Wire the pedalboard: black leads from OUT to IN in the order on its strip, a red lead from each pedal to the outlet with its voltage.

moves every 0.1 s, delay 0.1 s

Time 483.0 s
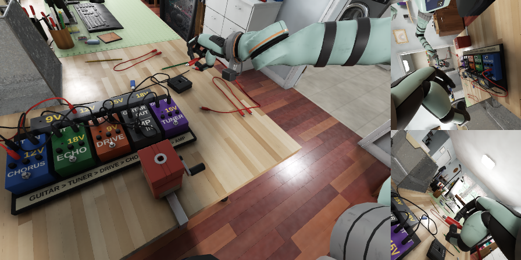C550 R502565357462586533435450557001t515530590i516550591m505538553e598518298 L360548271492564576401501489020t513483591i514438592m505463562e376528175 E476538

R488496495516483494500
R488498496516484494500
R489499496517484493500
R489501496517483493500
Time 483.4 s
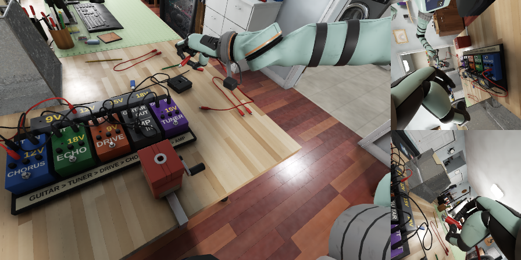C550 R495564356461580546418447521001t515530590i516550591m505538553e595520300 L360548271492564576401501489020t513483591i514438592m505463562e376528175 E476538

R489503496516483494500
R489505496516483494500
R489506496516483493500
R488508496516483493500
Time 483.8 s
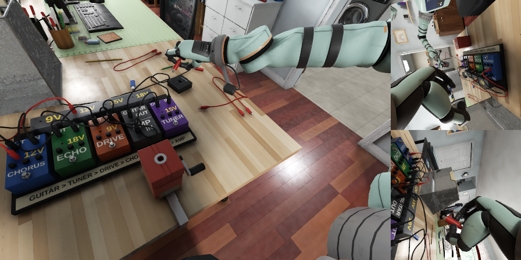C550 R490566355456572553412454490001t515530590i516550591m505538553e594523303 L360548271492564576401501489020t513483591i514438592m505463562e376528175 E476538

R488509496516483493500
R489511496516483494500
R489513496516484494500
R489515496516484493500i501494497
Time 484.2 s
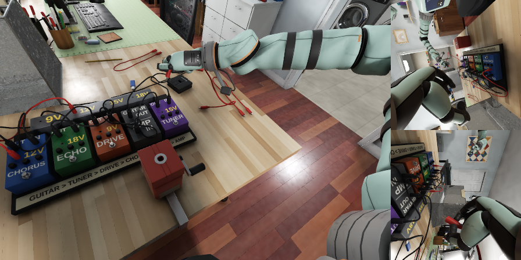C550 R484572353448562559415472454001t515530590i516550591m505538553e589528308 L360548271492564576401501489020t513483591i514438592m505463562e376528175 E476538

R490516496516484493500t501504499i500495498
R492519497513486495500
R493522498510489496500
R496522498507493497500
